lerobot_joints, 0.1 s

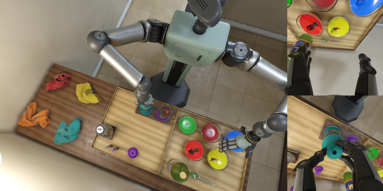R joints 123 37 -119 123 -65 22 54, 433 -151 226, -6 8 -100, -49 87 9, 37, tips 0 -30 144, 23 12 148, 0 25 146, -23 14 145. L joints 84 78 -66 115 -83 -11 35, 551 422 283, 50 1 -87, -1 100 0, 126, tips 0 75 145, 23 -74 147, 0 -74 146, -23 -74 147. Torso joints 811. Base. Camera 652 -81 1232, -25 -10 -96, -33 94 -1
{"right_j1.pos": 123.4, "right_j2.pos": 37.4, "right_j3.pos": -118.8, "right_j4.pos": 122.8, "right_j5.pos": -65.5, "right_j6.pos": 21.6, "right_j7.pos": 53.7, "right_grip.pos": 29, "right_thumb_x.pos": 0.0, "right_thumb_y.pos": -29.8, "right_thumb_z.pos": 143.9, "right_index_x.pos": 23.0, "right_index_y.pos": 12.3, "right_index_z.pos": 147.5, "right_middle_x.pos": 0.0, "right_middle_y.pos": 25.1, "right_middle_z.pos": 146.3, "right_ring_x.pos": -23.0, "right_ring_y.pos": 13.8, "right_ring_z.pos": 145.4, "left_j1.pos": 84.5, "left_j2.pos": 78.0, "left_j3.pos": -65.8, "left_j4.pos": 115.0, "left_j5.pos": -83.3, "left_j6.pos": -11.3, "left_j7.pos": 35.0, "left_grip.pos": 100, "left_thumb_x.pos": 0.0, "left_thumb_y.pos": 75.5, "left_thumb_z.pos": 144.9, "left_index_x.pos": 23.0, "left_index_y.pos": -74.0, "left_index_z.pos": 146.8, "left_middle_x.pos": 0.0, "left_middle_y.pos": -73.8, "left_middle_z.pos": 146.5, "left_ring_x.pos": -23.0, "left_ring_y.pos": -74.3, "left_ring_z.pos": 146.8, "t1.pos": 810.8, "forward.pos": 0.0, "left.pos": 0.0, "turn_left.pos": 0.0}

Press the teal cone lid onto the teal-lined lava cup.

{"right_j1.pos": 121.7, "right_j2.pos": 37.2, "right_j3.pos": -119.5, "right_j4.pos": 122.4, "right_j5.pos": -64.7, "right_j6.pos": 19.7, "right_j7.pos": 53.4, "right_grip.pos": 18, "right_thumb_x.pos": 0.0, "right_thumb_y.pos": 9.2, "right_thumb_z.pos": 124.9, "right_index_x.pos": 23.0, "right_index_y.pos": -13.7, "right_index_z.pos": 134.5, "right_middle_x.pos": 0.0, "right_middle_y.pos": 4.1, "right_middle_z.pos": 139.3, "right_ring_x.pos": -23.0, "right_ring_y.pos": -4.2, "right_ring_z.pos": 137.4, "left_j1.pos": 84.5, "left_j2.pos": 77.6, "left_j3.pos": -65.8, "left_j4.pos": 114.4, "left_j5.pos": -83.4, "left_j6.pos": -11.3, "left_j7.pos": 34.9, "left_grip.pos": 100, "left_thumb_x.pos": 0.0, "left_thumb_y.pos": 75.0, "left_thumb_z.pos": 145.2, "left_index_x.pos": 23.0, "left_index_y.pos": -73.9, "left_index_z.pos": 146.9, "left_middle_x.pos": 0.0, "left_middle_y.pos": -73.8, "left_middle_z.pos": 146.5, "left_ring_x.pos": -23.0, "left_ring_y.pos": -73.5, "left_ring_z.pos": 147.1, "t1.pos": 809.9, "forward.pos": 0.2, "left.pos": 0.0, "turn_left.pos": 0.0}
